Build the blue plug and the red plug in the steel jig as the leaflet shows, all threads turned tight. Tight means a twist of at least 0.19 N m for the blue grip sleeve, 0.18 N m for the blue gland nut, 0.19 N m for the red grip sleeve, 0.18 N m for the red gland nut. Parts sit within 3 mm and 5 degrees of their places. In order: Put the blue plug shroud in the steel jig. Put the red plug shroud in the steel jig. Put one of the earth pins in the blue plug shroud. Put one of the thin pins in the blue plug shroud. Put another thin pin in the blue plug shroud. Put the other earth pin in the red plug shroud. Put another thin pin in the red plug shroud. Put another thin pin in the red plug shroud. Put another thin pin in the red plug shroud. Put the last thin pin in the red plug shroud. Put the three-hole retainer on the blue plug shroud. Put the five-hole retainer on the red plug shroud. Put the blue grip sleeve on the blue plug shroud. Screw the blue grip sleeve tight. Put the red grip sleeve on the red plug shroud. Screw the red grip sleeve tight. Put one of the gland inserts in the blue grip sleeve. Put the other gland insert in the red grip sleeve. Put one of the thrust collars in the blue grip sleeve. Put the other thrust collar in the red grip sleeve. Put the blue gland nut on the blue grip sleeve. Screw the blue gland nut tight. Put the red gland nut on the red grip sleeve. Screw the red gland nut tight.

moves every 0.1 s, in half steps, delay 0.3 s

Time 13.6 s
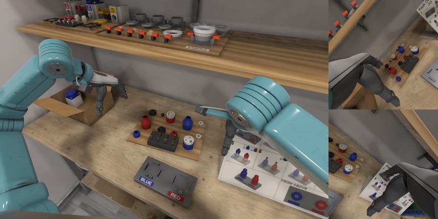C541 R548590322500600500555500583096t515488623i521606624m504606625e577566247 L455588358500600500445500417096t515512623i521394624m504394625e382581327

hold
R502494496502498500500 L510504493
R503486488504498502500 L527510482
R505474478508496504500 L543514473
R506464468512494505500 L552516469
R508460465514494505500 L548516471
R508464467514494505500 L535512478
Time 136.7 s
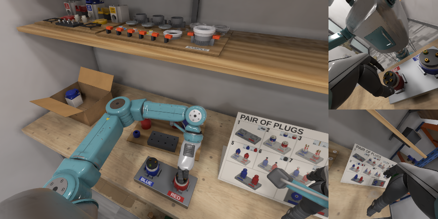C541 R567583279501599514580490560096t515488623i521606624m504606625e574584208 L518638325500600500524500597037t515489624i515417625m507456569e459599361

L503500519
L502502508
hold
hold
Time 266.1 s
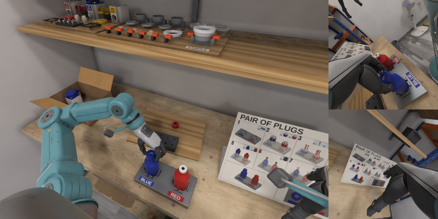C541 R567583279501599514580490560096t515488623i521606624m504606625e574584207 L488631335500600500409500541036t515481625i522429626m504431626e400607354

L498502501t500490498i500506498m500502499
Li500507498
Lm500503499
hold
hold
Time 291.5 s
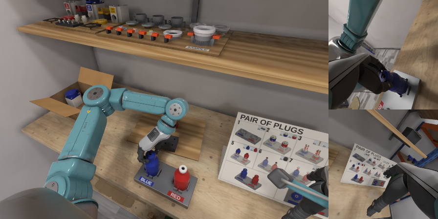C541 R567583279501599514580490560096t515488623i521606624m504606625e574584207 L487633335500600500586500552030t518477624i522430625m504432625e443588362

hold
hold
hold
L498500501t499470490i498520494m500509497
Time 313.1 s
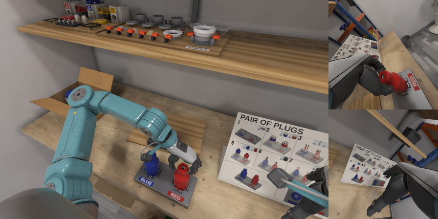C541 R567583279501599514580490560096t515488623i521606624m504606625e574584208 L516632321500600500400500501048t515485624i521422626m504422625e432585361

L503500501502394499500t500495500i500504500m500504500
L501500502500396500500t500494500i500505500m500505500e600442450
L500498500500406500500t500494500i500505500m500505500
L500498500500442500500t500495500i500505500m500505500
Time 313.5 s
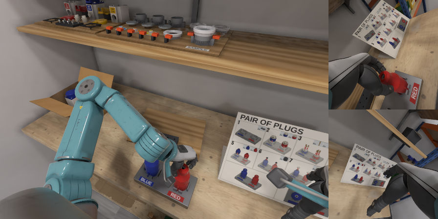C541 R567583279501599514580490560096t515488623i521606624m504606625e574584207 L517632321500600500426500432048t515485624i521422626m504422625e450572355

L500500500500488500500t500496500i500505500m500505500
L500502500500542500500t500501500i500501500m500505500
L500502500500582500500t500498500i500502500m500501500e425534542
L497502499500602500500t500493499i500505499m500501499
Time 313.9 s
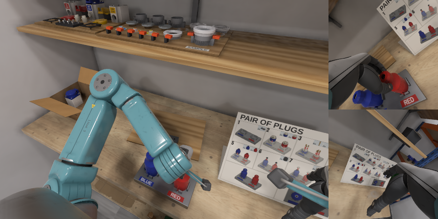C541 R567583279501599514580490560096t515488623i521606624m504606625e574584207 L517631321500600500471500404036t515479625i521428626m504428625e461567349

L497500499500604500500t500488498i500507498m500501499
L499500498500604500500t500487497i500509498m500503499e404562532
L500500500500604500500
L498500501498602501500i500510498m501504499
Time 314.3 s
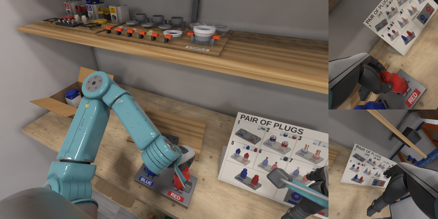C541 R567583279501599514580490560096t515488623i521606624m504606625e574584207 L517632321500600500423500436034t516478625i521429626m504430625e443576358

L498500501498600501500
L498500501499600498500
L498500501501600497500
L498500501502602499500e534512505
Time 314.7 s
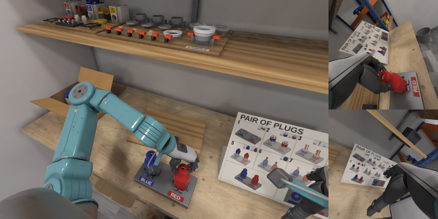C541 R567583279501599515580490560096t515488623i521606624m504606625e574584208 L516632321499600500400499504033t515477624i521429625m504430625e430588362

L500500500500604500500
L500500500500606500500
L500500500500606500500e582502499
L500500500500606500500
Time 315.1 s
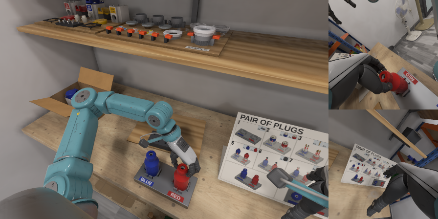C541 R567583279501599514580490560096t515488623i521606624m504606625e574584207 L516632321500600500428500569033t515477624i522429625m504430625e436592363

L500500500500606500500t500490498i499508498m500503499
L500500500502604499500t500496500i500503500m500501500e595496479
L500500500502600499500t500501500i500499500m500499500
L498498501502566499500t500501500i500499500
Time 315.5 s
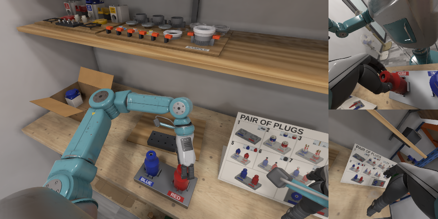C541 R567583279501599514580490560096t515488623i521606624m504606625e574584207 L516632321500600499496501600033t515478624i522429625m504430625e454593362

L498500501500522500500t500501500i500498500m500498500
L498500501501466502500t500502500i500497500m500497500
L500500500501424502500t500505500i500495500m500494500e436496519
L500500500500402500500t500505500i500495500m500494500
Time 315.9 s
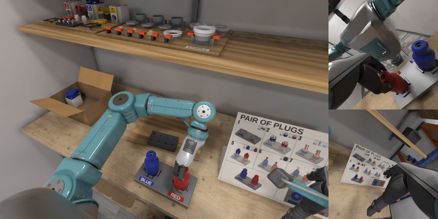C541 R567583279501599514580490560096t515488623i521606624m504606625e574584208 L516632321500600500551500586036t516480625i522428626m504429625e465593358

L499500498500396500500t500503500
Re501500502 L500500500500394500500e405496512
L500500500499394498500
L499500498499396498500
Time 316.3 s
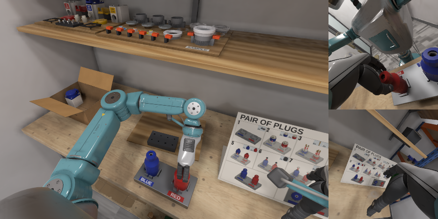C541 R567583279501599515580490560096t515488623i521606624m504606625e574584207 L516632321499600500499500600046t515484625i522423626m504423625e450593362

L499500498500398500500
L502498499500400500500e449480492
L502500499499402498500
L502500499499404498500
